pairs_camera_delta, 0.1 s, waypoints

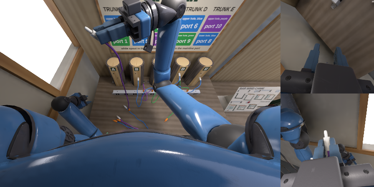R -102 -153 246, -88 44 -14, -46 -78 43, 14. L -381 45 677, -1 -2 100, 53 85 2, 36. Base. Head 0 62. Camera 1738, 0 -47 -88

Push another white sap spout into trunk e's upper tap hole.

R: position x=+110 y=+9 z=+18 rotation rx=+3.1 ry=+15.6 rz=+2.0 grip=-14 | L: position x=+1 y=+0 z=-1 rotation rx=+0.2 ry=-0.1 rz=-0.8 | base forward=+0 left=+1 turn_left=+0.0 | head pan=+0.0 tilt=-0.5
